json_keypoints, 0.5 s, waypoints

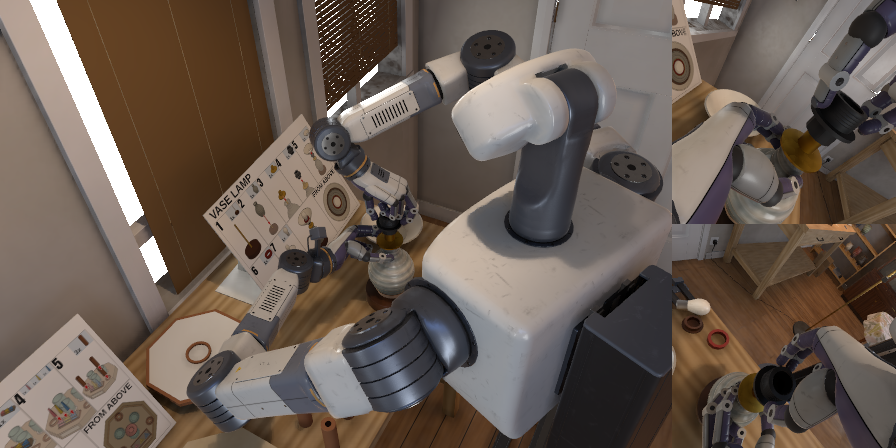R 448 -97 252, 0 1 -100, -75 -66 0, 46, tips 15 17 124, 24 77 125, 6 78 125, -10 40 66, -21 39 60. L 453 -93 157, -60 -74 -31, -77 63 0, 36, tips 14 -21 124, 24 -70 125, 7 -73 126, -10 -42 56, -22 -42 51. Base. Camera -247 485 1066, 62 -40 -67, -61 -79 -9
{"right": {"points": [448.1, -97.2, 371.9, 472.6, -74.9, 252.0, 423.0, -118.2, 251.9], "thumb": [14.7, 16.6, 124.0], "index": [23.6, 77.2, 125.0], "middle": [6.4, 77.8, 125.5], "ring": [-9.8, 40.4, 66.0], "little": [-21.5, 38.8, 59.5]}, "left": {"points": [524.9, -4.5, 195.1, 431.3, -75.1, 157.3, 474.3, -110.4, 157.5], "thumb": [14.5, -20.6, 124.2], "index": [23.9, -69.5, 125.5], "middle": [6.7, -72.9, 125.5], "ring": [-9.8, -42.5, 55.9], "little": [-22.1, -41.9, 50.5]}, "base": [0.0, 0.0, 0.000]}

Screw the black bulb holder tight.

{"right": {"points": [448.0, -96.8, 371.0, 467.6, -81.9, 251.0, 428.6, -112.4, 251.0], "thumb": [14.7, 28.6, 125.0], "index": [23.6, 66.2, 126.0], "middle": [6.4, 65.8, 125.5], "ring": [-9.9, 40.4, 65.3], "little": [-20.8, 38.9, 57.9]}, "left": {"points": [523.9, -4.6, 195.6, 436.9, -80.3, 156.5, 469.1, -106.2, 156.8], "thumb": [16.7, -45.2, 118.3], "index": [21.8, -56.8, 122.7], "middle": [5.7, -59.5, 121.5], "ring": [-10.0, -41.9, 56.3], "little": [-21.5, -41.0, 51.0]}, "base": [-0.2, 0.3, 0.001]}
